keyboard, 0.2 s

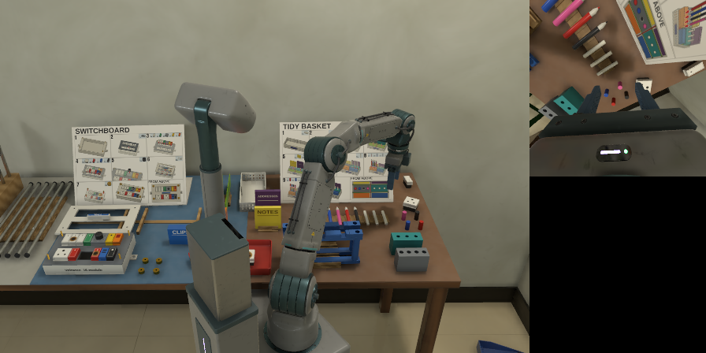R 418 914 1390, 0 100 -1, 46 0 89, 63. Base. Camera 1064, -1 54 84, 100 2 0

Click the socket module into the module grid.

> d45 f10 w22 e1
